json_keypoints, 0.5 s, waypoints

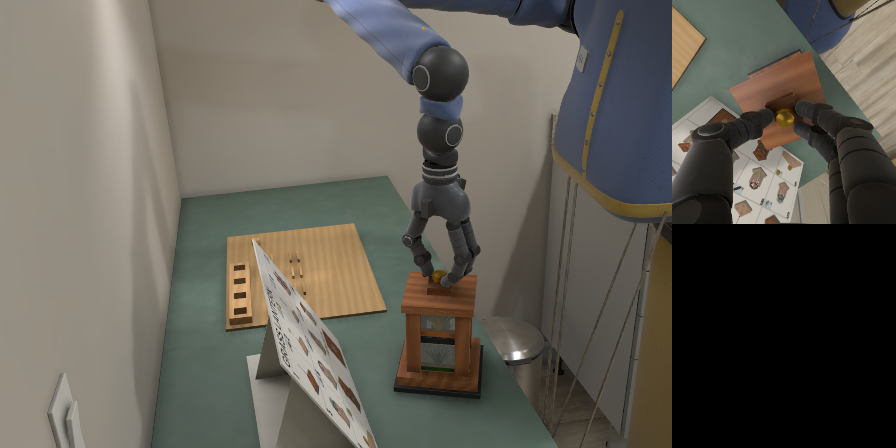R 476 154 223, 0 1 -100, -72 69 0, 27, tips 0 -26 176, 15 24 178, -15 24 178. Base. Camera 707 1293 850, -4 -91 -41, -100 7 -6
{"arm": {"points": [475.5, 153.4, 342.7, 493.1, 137.9, 222.7, 458.7, 170.6, 222.8], "thumb": [0.0, -25.8, 176.4], "index": [15.2, 24.1, 178.4], "middle": [-15.2, 24.3, 178.1]}, "base": [0.0, 0.0, 0.000]}

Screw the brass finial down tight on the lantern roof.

{"arm": {"points": [474.5, 155.2, 343.1, 498.7, 160.8, 223.3, 452.2, 152.1, 222.9], "index": [15.2, 24.2, 178.3], "middle": [-15.2, 24.4, 178.1]}}
